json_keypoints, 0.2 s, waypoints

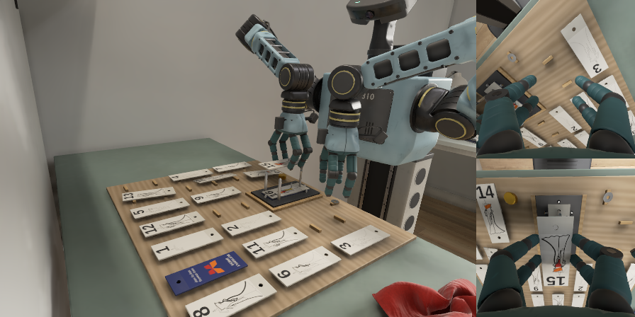R 318 -43 112, 1 -1 -100, -1 100 -1, 44, tips 19 -30 131, 19 30 131, -19 30 131, -19 -30 131. L 334 129 110, 0 -1 -100, 61 79 -1, 56, tips 19 36 131, 19 -36 131, -19 -36 131, -19 36 131. Base. Camera 837 516 357, -51 -80 -31, -85 53 3
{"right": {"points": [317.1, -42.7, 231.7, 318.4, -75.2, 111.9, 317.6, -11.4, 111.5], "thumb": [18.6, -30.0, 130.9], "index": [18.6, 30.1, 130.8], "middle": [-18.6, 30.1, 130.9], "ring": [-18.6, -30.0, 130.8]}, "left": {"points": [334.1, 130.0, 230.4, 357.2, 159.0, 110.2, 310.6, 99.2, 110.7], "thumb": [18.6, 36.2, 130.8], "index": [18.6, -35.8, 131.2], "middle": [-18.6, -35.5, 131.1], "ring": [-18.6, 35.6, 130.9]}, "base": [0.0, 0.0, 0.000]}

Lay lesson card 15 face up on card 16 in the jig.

{"right": {"points": [305.0, -34.3, 228.3, 305.0, -58.7, 108.2, 304.6, -9.4, 108.4], "thumb": [18.6, -25.9, 130.2], "index": [18.6, 22.7, 129.3], "middle": [-18.6, 22.6, 129.3], "ring": [-18.6, -22.8, 129.3]}, "left": {"points": [334.4, 130.7, 230.4, 363.6, 154.3, 110.3, 304.5, 107.1, 110.5], "thumb": [18.6, 35.6, 130.8], "index": [18.6, -36.2, 131.2], "middle": [-18.6, -35.9, 131.1], "ring": [-18.6, 35.9, 131.0]}}
